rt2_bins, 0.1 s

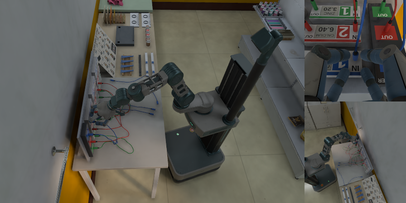R 782 -12 1072, 63 -17 -76, 70 54 46, 35, tips 0 -26 158, 27 0 158, 0 28 159, -29 0 159. Base. Camera 752 764 2189, -23 -57 -79, -94 33 4

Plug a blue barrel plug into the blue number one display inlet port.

0 117 129 130 128 129 119 200 128 128 128 128 128 128 128 125 127 133 128 128 128 128 128
